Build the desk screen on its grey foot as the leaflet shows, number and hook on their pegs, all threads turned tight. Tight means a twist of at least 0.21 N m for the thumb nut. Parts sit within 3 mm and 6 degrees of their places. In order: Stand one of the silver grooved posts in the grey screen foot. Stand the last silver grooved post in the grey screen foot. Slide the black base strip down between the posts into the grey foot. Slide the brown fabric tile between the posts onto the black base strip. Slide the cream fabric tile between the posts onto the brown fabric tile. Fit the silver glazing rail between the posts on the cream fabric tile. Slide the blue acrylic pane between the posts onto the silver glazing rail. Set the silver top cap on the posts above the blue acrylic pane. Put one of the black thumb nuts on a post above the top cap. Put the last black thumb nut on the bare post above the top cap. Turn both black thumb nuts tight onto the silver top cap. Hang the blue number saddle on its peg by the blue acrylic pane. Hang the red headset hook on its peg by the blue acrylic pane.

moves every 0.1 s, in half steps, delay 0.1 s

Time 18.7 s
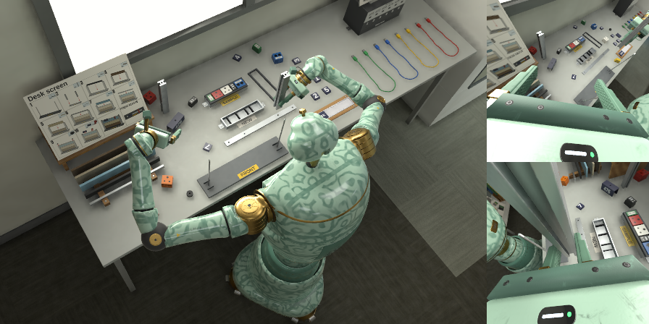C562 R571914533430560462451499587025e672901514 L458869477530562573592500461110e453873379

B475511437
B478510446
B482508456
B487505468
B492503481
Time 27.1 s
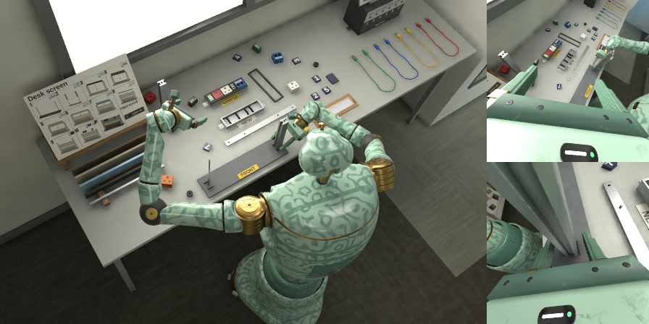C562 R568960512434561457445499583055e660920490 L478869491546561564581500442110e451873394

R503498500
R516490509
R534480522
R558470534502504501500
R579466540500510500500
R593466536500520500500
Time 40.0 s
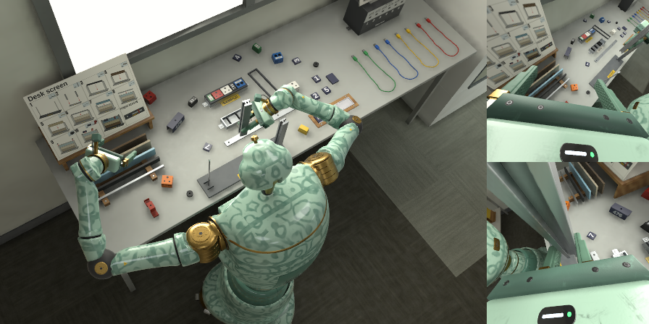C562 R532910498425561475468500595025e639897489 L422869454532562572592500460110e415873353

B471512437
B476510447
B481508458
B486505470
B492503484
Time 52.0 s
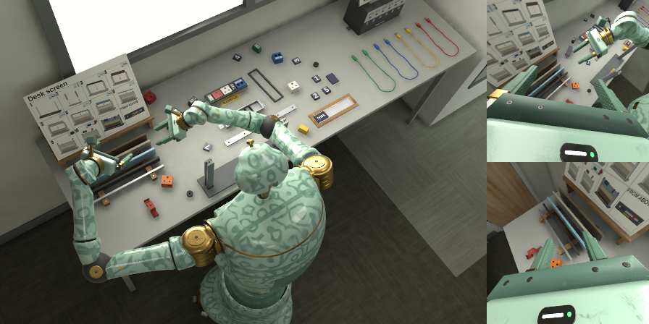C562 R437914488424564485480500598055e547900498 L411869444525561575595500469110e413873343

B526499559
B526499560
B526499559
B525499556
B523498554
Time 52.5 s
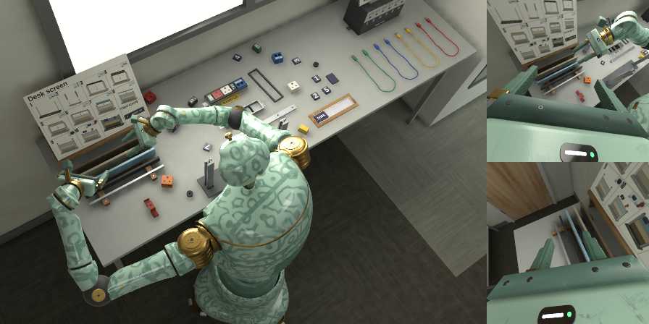C562 R409914472429564469460500592055e515900506 L393869424508561578599500489110e417874326

B522499550
B520499546
B518499541
B516499536
B513499529
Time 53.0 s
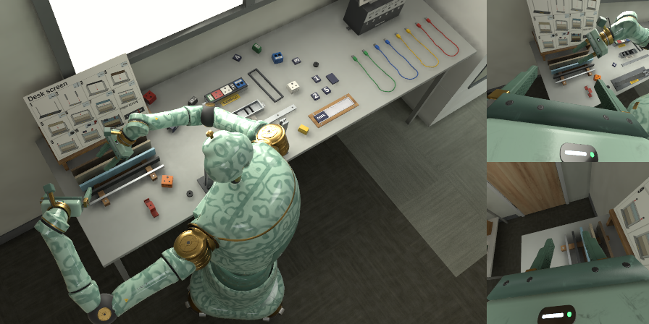C562 R391914457435564458446500584055e490900507 L382869406496561579600500505110e422874314

B510499523
B507499516
B504500509
hold
hold
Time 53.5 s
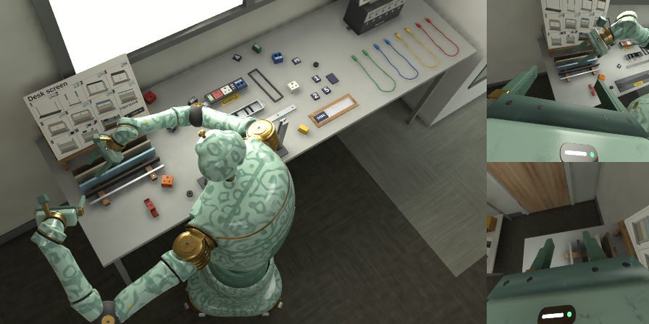C562 R386914451437564455442500581055e482900506 L380869400492561578599500511110e424874310

hold
hold
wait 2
R503516503
R503536505
R505560510500502500500
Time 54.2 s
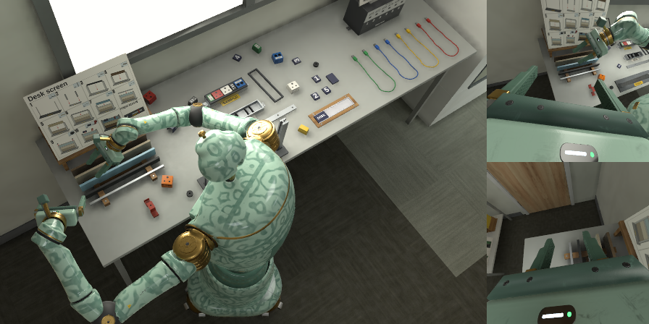C562 R386916452437564455442500581055e483902506 L380869400492561578599500511110e424874310

R506574511
R508586512500504500500
R507588514
R508588512500502500500
R506582511500502500500
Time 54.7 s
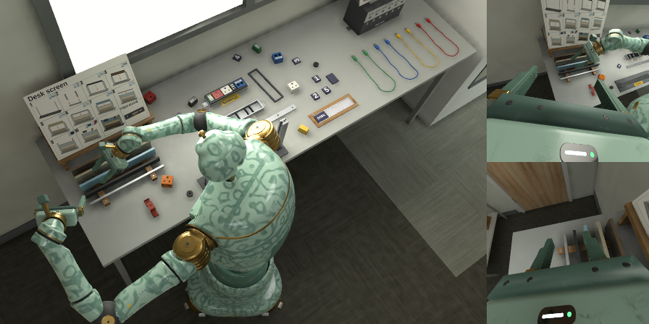C562 R387937455437564457444500583055e489913505 L380869401492562578599500511110e424874310

R505566510
R505548507
R505526504
hold
R500498500
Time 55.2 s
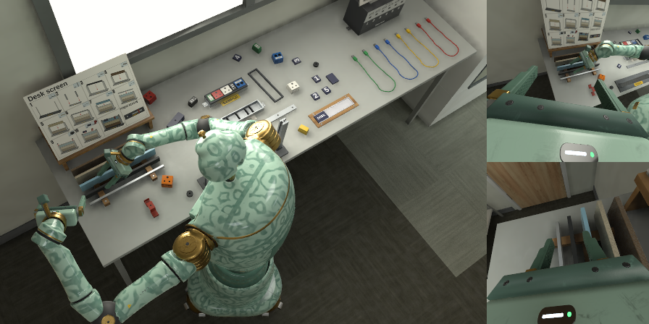C562 R388950457436564457444500583055e492917503 L380869401492561578599500511110e424874310

hold
hold
hold
R502498501500502500467
hold
R500500500500500500500
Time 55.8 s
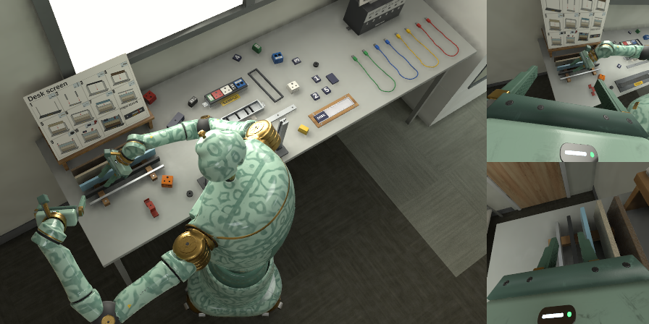C562 R388950457436564458445500583022e492917503 L380869401492561578599500511110e424874310

hold
R502508501
R502524504500502500500
R500538506
R499540504500502500500
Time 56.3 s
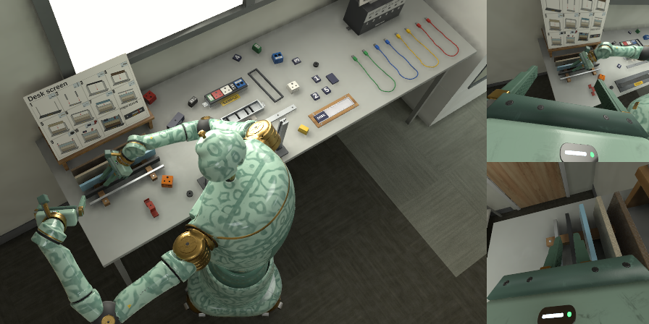C562 R388955458436564458445500584022e492919502 L380869401492562578599500511110e424874310

R500536503
R502528501
R502522501
R502520501
R501516498
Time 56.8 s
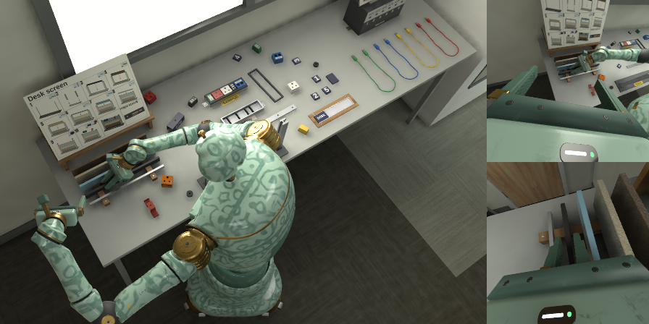C562 R388963458436564458446500584022e493921499 L380869401492561578599500511110e424873310

hold
hold
hold
R502500501500500500477
hold
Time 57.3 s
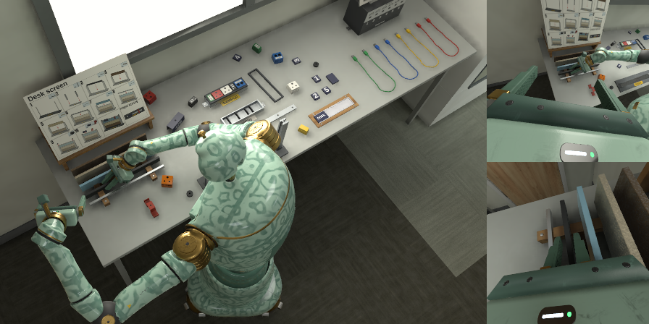C562 R388964458435564458446500584009e493922499 L380869401492561578599500511110e424874310

hold
hold
R500488500
R502468501
R509442505500496500500
R522422514500490500500
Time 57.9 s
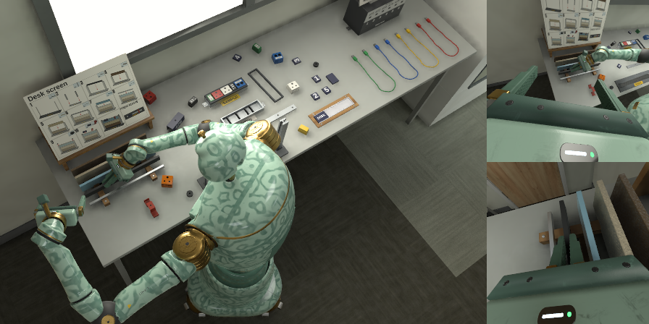C562 R389958458436564458445500584009e493920502 L380869400492561578599500510110e424874310

R534412522500484500500e515472553
R541408525500480500500
R546408529500478500500
R550408533498478499500
R558414537498476499500
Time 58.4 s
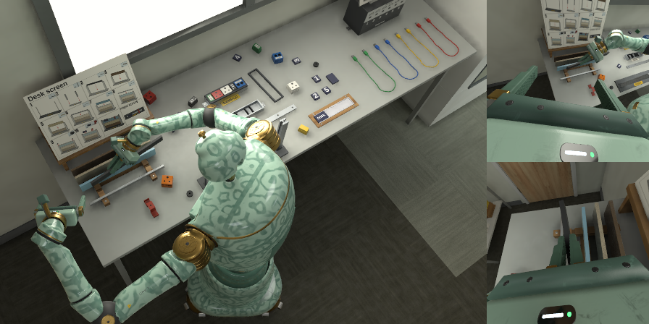C562 R399935465443564448433500574009e498911517 L380869400492561578599500510110e424874310

R564420540500476500500
R570430545500476500500
R577438551498476499500
R582450555498476499500
R585458558500476500500
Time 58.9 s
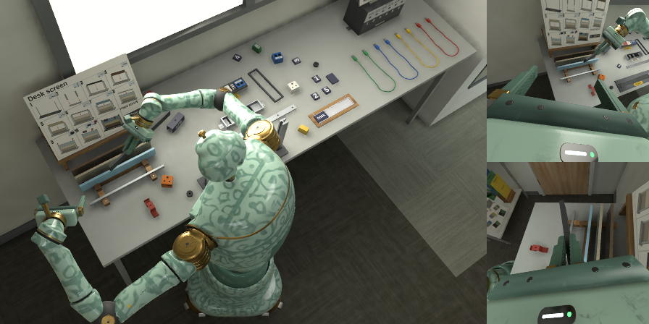C562 R418918477455564438419500559009e510901530 L380869401492561578599500510110e424874310

R586464556500476500500
R588466558498476499500
R588468558498478499500
R588466561500478500500
R586468559500478500500
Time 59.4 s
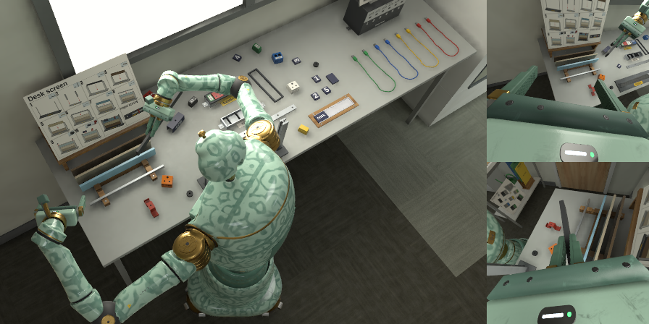C562 R440909492467564430409499542009e527894539 L380869401492561578599500510110e424874310

R585468558500478497500
R573472550500480497500
R558478540500484500500
R539484526500490500500
R519492511500494500500
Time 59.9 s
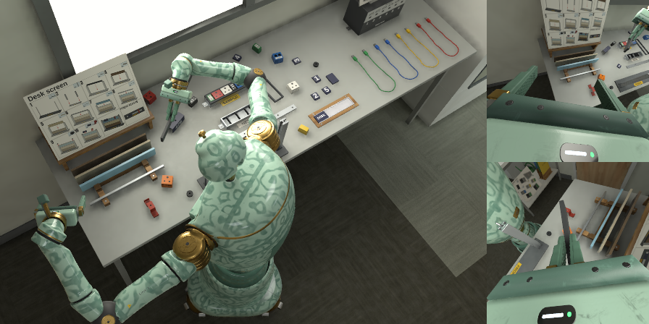C562 R457903503478564426404500528009e539887542 L380869401492561578599500510110e424874310

hold
hold
hold
B500502497
B499506489
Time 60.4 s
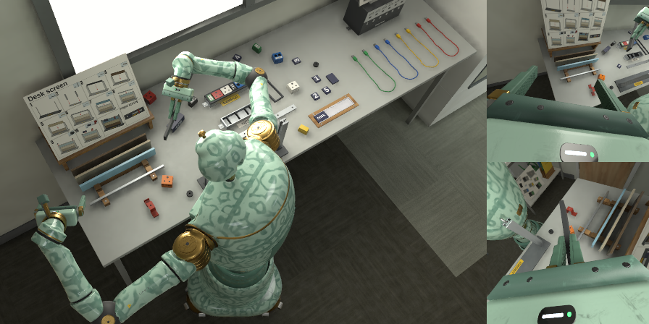C562 R458903504479564426404500527009e539887542 L380869401492562578599500510110e423874310

B497513477
B496520464
B496527452
B495533442
B494538434
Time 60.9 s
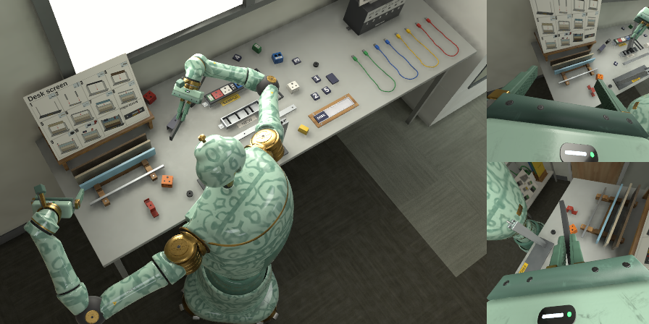C562 R468903502468564430409500541009e554887529 L377869411503562579600500496110e407874315

B494541427
B494544422
B494546419
B494546419
B494544421
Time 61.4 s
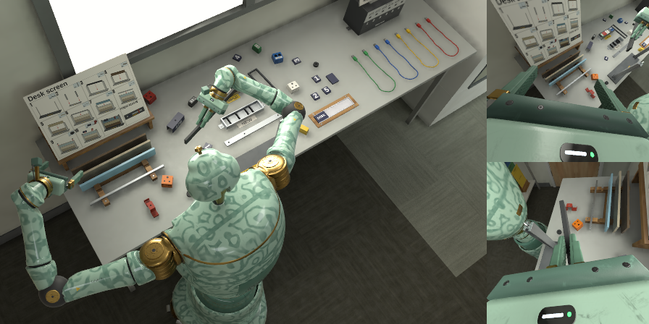C562 R488903495450564441423500564009e578887497 L375869433525562575595500469110e378874332

B494542425
B494539432
B494534441
B495528451
B496522461
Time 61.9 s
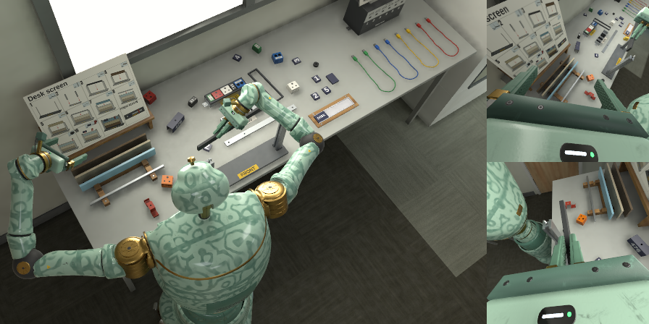C562 R503903484438564454440500580009e591887466 L379869450541561567585500448110e358874352

B497515473
B499507487
hold
hold
hold
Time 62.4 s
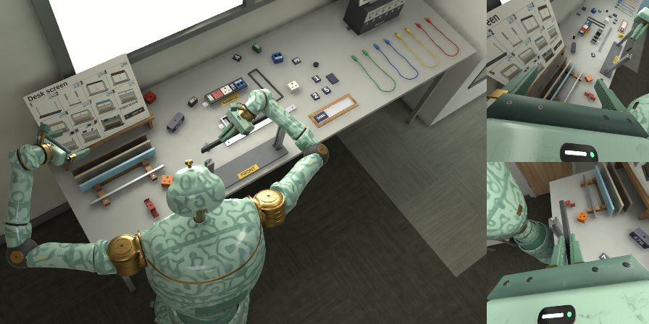C562 R506903482436564457445500583009e593887459 L380869454545562565582500443110e355874357

hold
R494498495
R490498494
R492498493
hold
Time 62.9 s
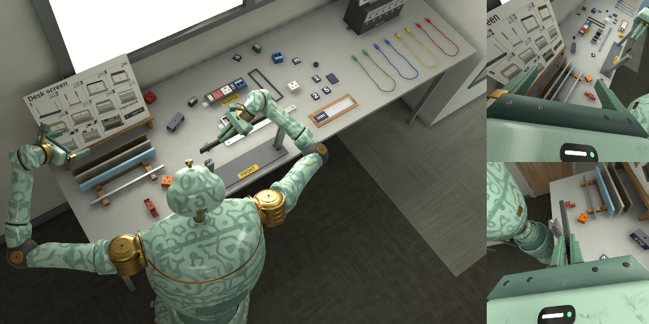C562 R505903481436564457444500583009e592887459 L380869454544562565582500443110e355874357

hold
hold
R500498500
hold
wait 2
R518498492501500498500
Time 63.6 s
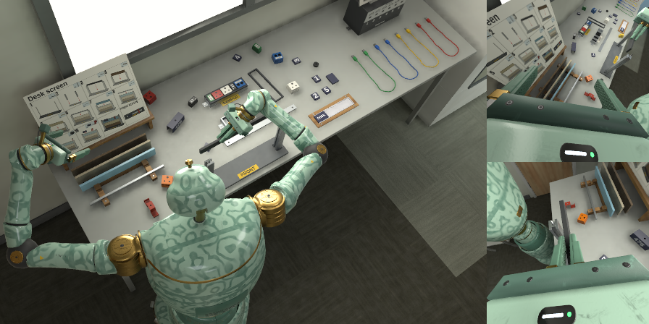C562 R505903481436564457445500583009e592887459 L380869454544562565582500443110e355874357

R537496485
R552496479501502496500
R555502479
R537518485
R517530493
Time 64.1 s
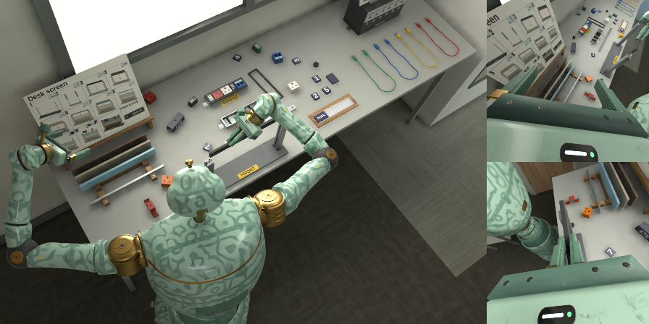C562 R515904477437565459446500584009e602884452 L380869454545561565582500443110e355874357

R503530497
R501522498
R500514497
R498512496
R497514497499500502500
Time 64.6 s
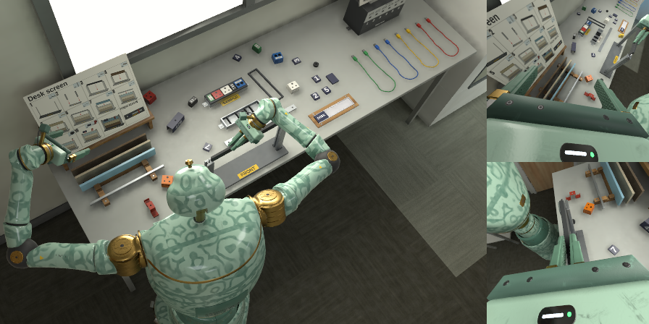C562 R516910477437565458445500584009e602885451 L380869454544562565582500443110e355874357

R500516500497500503500
R501512498
R501504498502500501500
hold
hold
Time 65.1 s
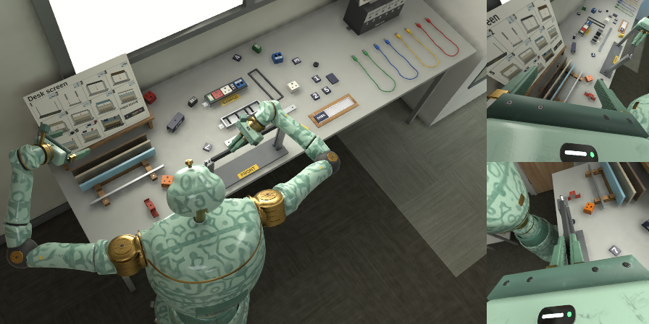C562 R516912477436564458445500584009e603886450 L380869454544561565582500443110e355874357

R500502500
R500520500
R500542497
R501568498
R501588498
R500598497
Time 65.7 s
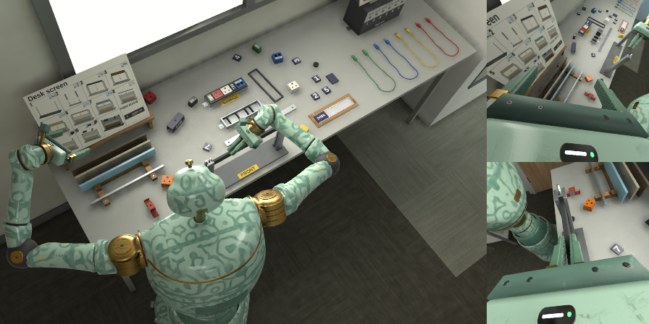C562 R516923477435564458445500584009e602890449 L380869454544562565582500443110e355874357

R500602497500500500500
R500604497
R500604497
R500596497
R500582497
